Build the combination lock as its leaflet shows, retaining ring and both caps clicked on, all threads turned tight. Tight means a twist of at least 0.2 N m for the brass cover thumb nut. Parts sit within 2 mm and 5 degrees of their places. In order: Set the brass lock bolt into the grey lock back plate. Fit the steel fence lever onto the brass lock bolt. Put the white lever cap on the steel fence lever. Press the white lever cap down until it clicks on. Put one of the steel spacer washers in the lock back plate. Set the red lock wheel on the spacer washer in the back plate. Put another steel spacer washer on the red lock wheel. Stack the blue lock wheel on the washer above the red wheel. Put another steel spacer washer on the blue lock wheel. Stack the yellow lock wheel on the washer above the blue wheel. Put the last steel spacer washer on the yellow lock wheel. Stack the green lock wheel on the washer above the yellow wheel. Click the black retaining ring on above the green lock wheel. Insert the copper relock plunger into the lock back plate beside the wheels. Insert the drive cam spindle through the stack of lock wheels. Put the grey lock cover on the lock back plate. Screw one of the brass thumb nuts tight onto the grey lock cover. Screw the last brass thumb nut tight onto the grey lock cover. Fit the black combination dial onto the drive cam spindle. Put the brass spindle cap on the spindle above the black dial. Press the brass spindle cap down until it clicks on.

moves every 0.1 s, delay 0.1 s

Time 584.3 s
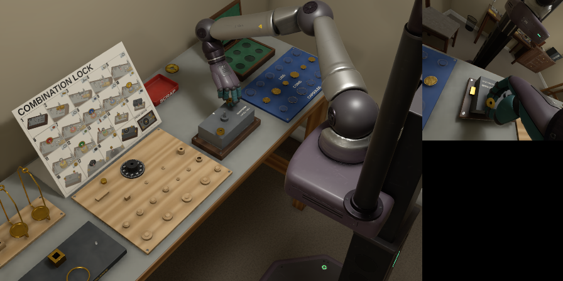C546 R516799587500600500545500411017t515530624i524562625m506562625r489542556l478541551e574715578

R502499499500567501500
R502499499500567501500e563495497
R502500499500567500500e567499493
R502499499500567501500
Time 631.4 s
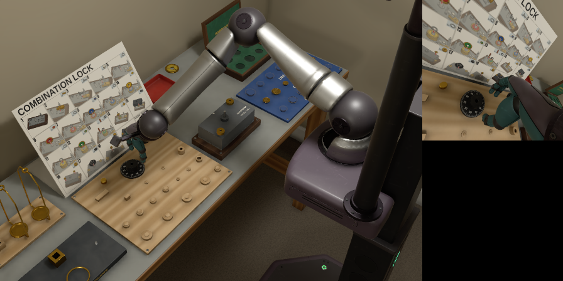C546 R446804532501600501446500584049t515515625i524578625m506579625r490540566l479539560e525702548

R494505495499484501500
hold
R500502499
R500500500500499501500
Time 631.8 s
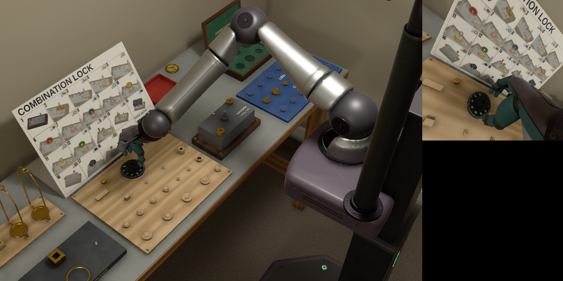C546 R443806530500600500431500572049t515515625i524578625m506579625r490540566l479539560e526703550

hold
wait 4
R502499501
R503499501
hold
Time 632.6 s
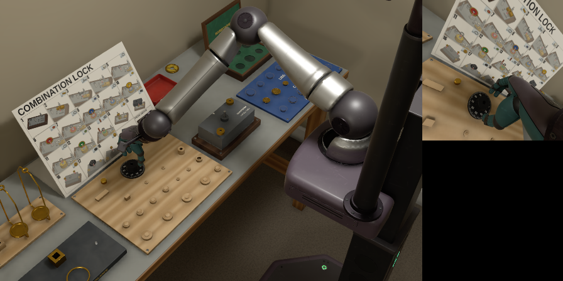C546 R443806530500600500431500572049t515515625i524578625m506579625r490540566l479539560e526703550

R503499501
hold
hold
hold
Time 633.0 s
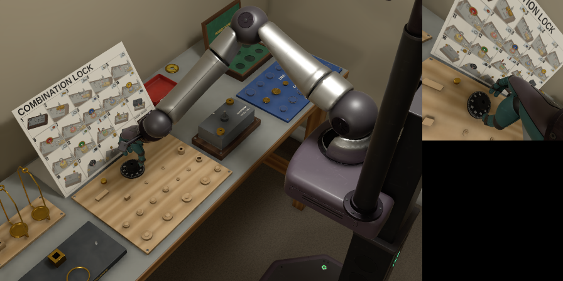C546 R444806530500600500431500572049t515515625i524578625m506579625r490540566l479539560e526703550

R500502500
R498506500
R496511499
R494515499
R495517499
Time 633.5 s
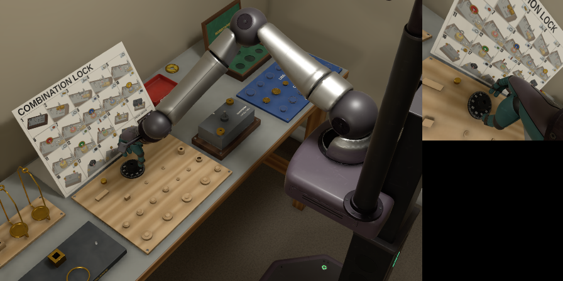C546 R443808530500600500431500572049t515515625i524578625m506579625r490540566l479539560e525704550

R497516500
R499512500
R500507500
R501503500
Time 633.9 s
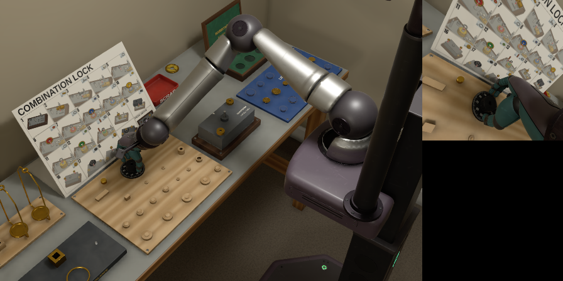C546 R441814530500600500431500572049t515515625i524578625m506579625r490540566l479539560e523708549

hold
hold
hold
Rt500505500i500495500m500495500
hold
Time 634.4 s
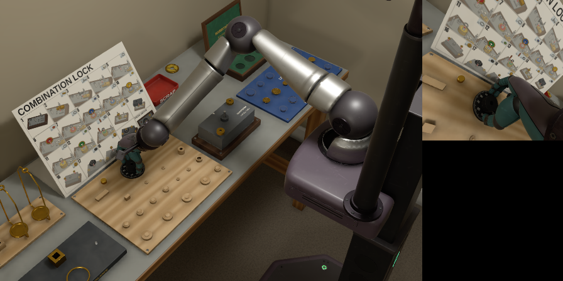C546 R441815530500600500431500572048t515515625i524578625m506578625r490540566l479539560e523709548

Rt500505500i500495500m500495500
Rt500505500i500495500m500495500
Rt500505500i500495500m500495500
Rt500505500i500495500m500495500
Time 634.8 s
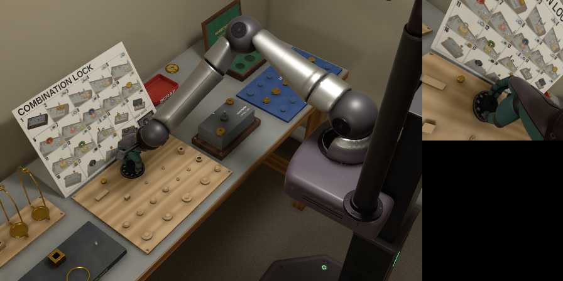C546 R441815530500600500431500572034t515522625i524571625m506571626r490540566l479539560e523709548

Rt500502500i500494500m500495500
Rt500502499i499498499m500499499
Rt501511497i499496498m500496498r500501499l500500499
Rt502520495i499493498m500494497r500500497l500500497
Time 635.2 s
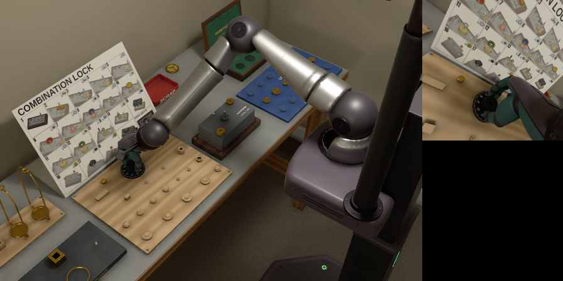C546 R441814530500600500431500572031t515522625i524568625m506568625r490540566l479539560e523709548

Rt502524494i499490498m500491497l501500497
Rt501522494i498489498m500490497r500500497
Ri498488497r500500497l501501497
Rm500489496
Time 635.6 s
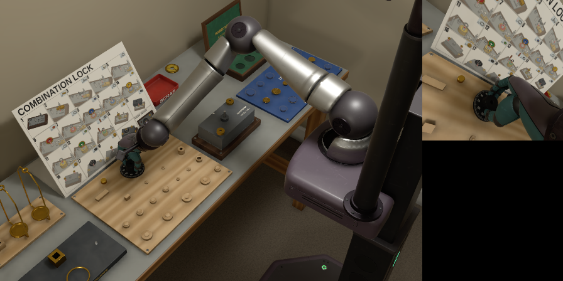C546 R441815530500600500431500572028t515525624i524569626m506568625r490540562l479539557e523709548

Rr500500497l500500498
Rr500501497l500500498
hold
hold
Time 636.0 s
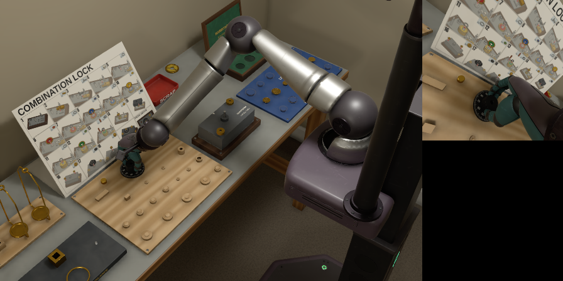C546 R441815530500600500431500572028t515525624i524569625m506568625r490540559l479540553e523709548

R502497500r500501498l500501498e502502503
R504493501
R510487505500499500500
R518482509500498500500r499501499l500501499
R529476515500497500500
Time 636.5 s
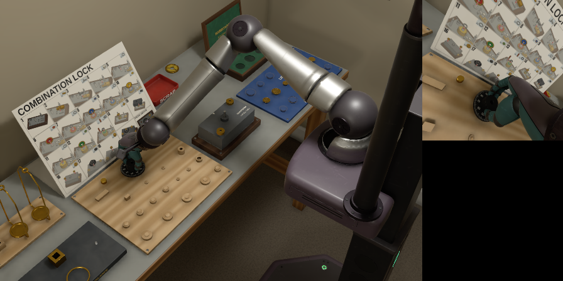C546 R442813531500600500431500572028t515525624i524569625m506568625r490541557l478541551e524708550

R539471520500496500500
R548469525500495500500e546464523
R553468527500495500500e553463522
R556469528499495500500
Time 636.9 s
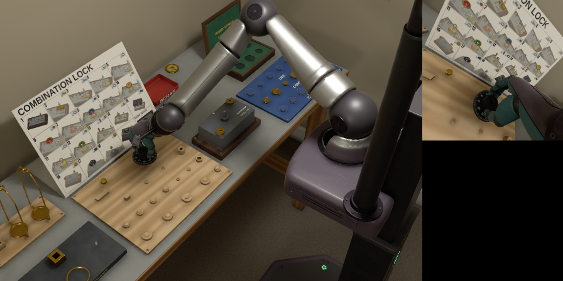C546 R453804537500600501428499569028t515525624i524569625m506568625r490542556l478541551e535698556

R556470529500495500500
R557472529500495500500
R558475529500494500500e562465505
R559479530500494500500e564469502
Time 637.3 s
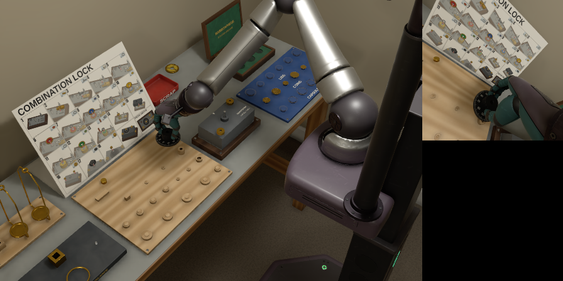C546 R471794547499600500424499565028t515525624i524569625m506568625r490542556l478541551e554685561

R560482530500494500500e564472498
R560485531500494500500e563474493
R560487530499494500500e560475488
R557490528499495500500e555479486
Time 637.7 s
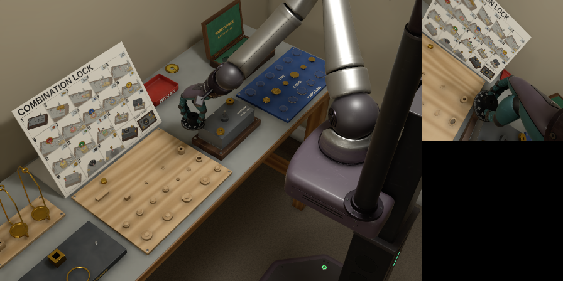C546 R490788557499600501419499559028t515525624i524569625m506568625r490542556l478541551e576675561

R552493526500495500500e548483486
R542497521500496500500e537490489
R531500516500497500500e527496494
R519503509
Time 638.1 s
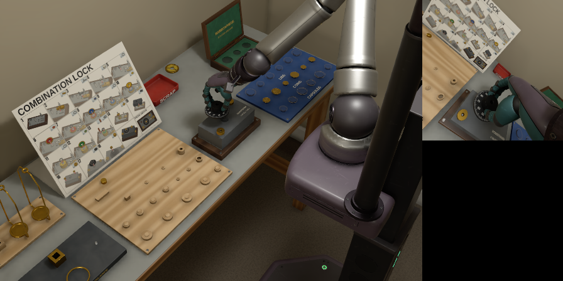C546 R508785567498600500416499554028t515525624i524569625m506568625r490542556l478541551e593669557

R510504504
R504504501
hold
R501500499
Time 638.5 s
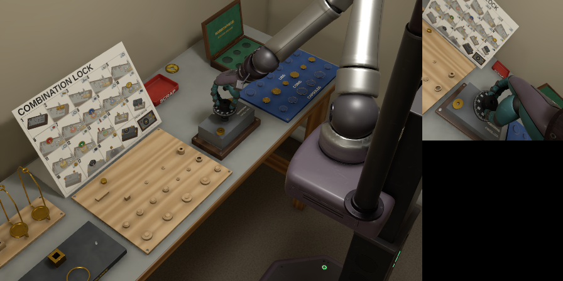C546 R512787569499600500415499553028t515525624i524569625m506568625r490542556l478541551e597670558

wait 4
R500500498
hold
Rt502520494r500501500
hold
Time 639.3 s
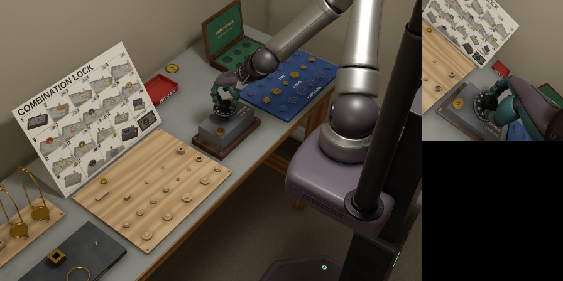C546 R512787569499600500415499553028t515525624i524569625m506568625r490542556l478541551e597670558

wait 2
R501501499
R501503499
R500505500
R500508500
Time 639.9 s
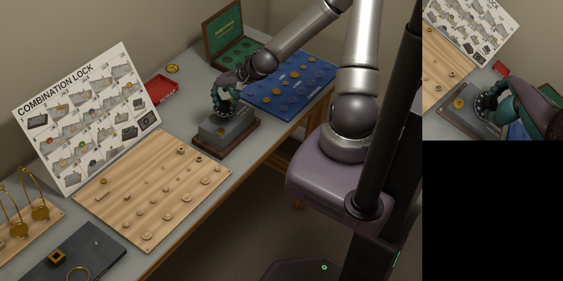C546 R512788569499600500415499553028t515525624i524568625m506568625r490543556l478541551e597671558

R500511499
R501515499
R501516499
R501516499
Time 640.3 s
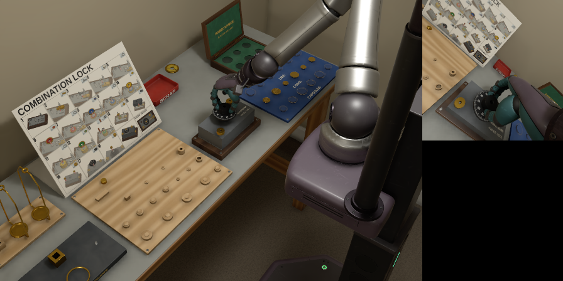C546 R512791569499600500415499553028t515525624i524568625m506568625r490543556l478541551e598675562

R501514499
R501510499
R501506499
hold
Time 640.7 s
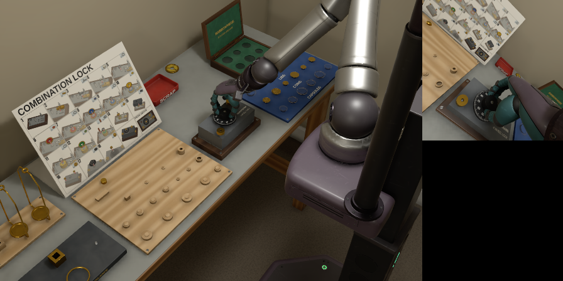C546 R512796569499600500415499553028t515525624i524568625m506568625r490543556l478541551e598681566

hold
hold
Rt502516496i499491498m499492497
Rt501505499i500497499m500497499
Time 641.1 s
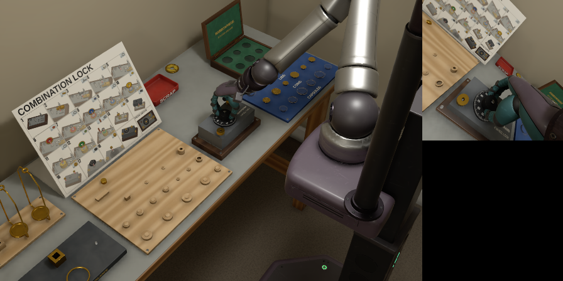C546 R512797569499600500415499553028t515525624i524568625m506568625r490543556l478541551e598682566

Rt500499500i500501500m500501500
Rt499497500i500503500m500503500
Rt500497500i500504500m500504500
hold
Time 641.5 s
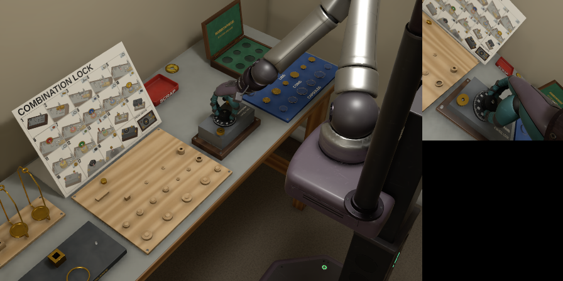C546 R512797569499600500415499553034t515522624i525571626m506570625r490543556l478541551e598682566

Rm500502500r500499502l500499501
Rt500499500i499501500r500498504l501498505
Ri499500500r500499503l501498505
R500495499r500499506l501498504
